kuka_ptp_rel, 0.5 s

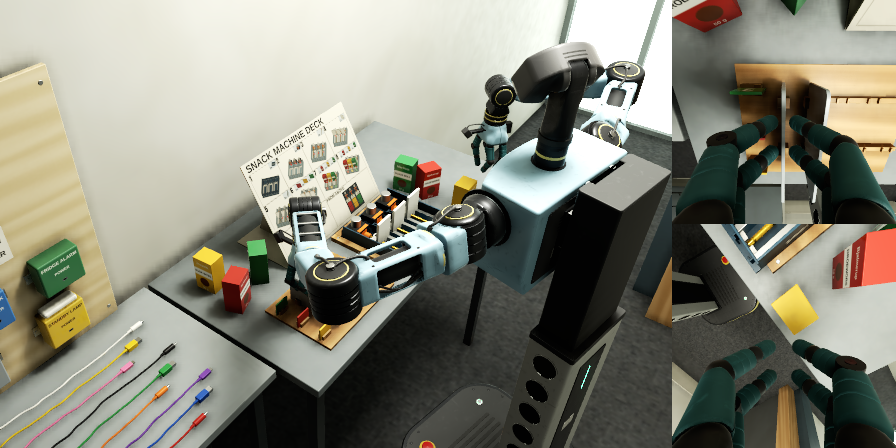R joints 124 75 -123 131 96 -85 76, 362 -270 965, 0 0 -100, 92 -39 0, 16, tips 18 -16 131, 19 16 131, -19 16 131, -19 -16 131. L joints 75 84 -87 119 -97 80 -43, 388 357 882, 0 0 -100, 20 -98 0, 10, tips 19 13 132, 19 -14 131, -19 -14 131, -19 13 131. Torso joints 681. Base. Camera -464 1039 1948, 58 -52 -63, -67 -75 1

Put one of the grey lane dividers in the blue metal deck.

R: GRIP(16.2)
L: PTP_REL {A1 -0.23, A2 -0.15, A3 -0.10, A4 -0.13, A5 -0.19, A6 -0.27, A7 0.05}
L: GRIP(0.6)
L: SET_thumb({thumb_x 0.0, thumb_y -4.8, thumb_z -0.7})
L: SET_index({index_x 0.0, index_y 3.7, index_z -0.7})
L: SET_middle({middle_x 0.0, middle_y 2.7, middle_z -0.9})
L: SET_ring({ring_x 0.0, ring_y -5.2, ring_z -0.8})
